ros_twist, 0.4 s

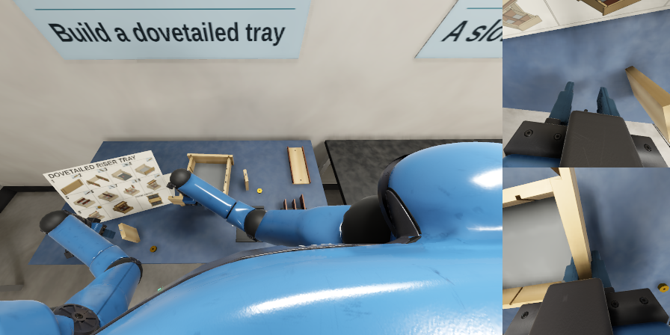R 449 124 100, -1 -2 -100, -94 35 0, 19. L 437 550 63, 1 0 -100, -35 -94 0, 40. Base. Camera 96 -21 856, 51 -17 -84, -31 -95 0

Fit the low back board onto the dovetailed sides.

right_twist: {linear: {x: 0.000, y: -0.005, z: -0.007}, angular: {x: -0.01, y: 0.00, z: -0.01}}
right_gripper: {position: 0.000}
left_twist: {linear: {x: 0.000, y: 0.000, z: 0.000}, angular: {x: 0.00, y: 0.00, z: 0.00}}
left_gripper: {position: 0.040}
cmd_vel: {linear: {x: 0.000, y: 0.000}, angular: {z: 0.000}}
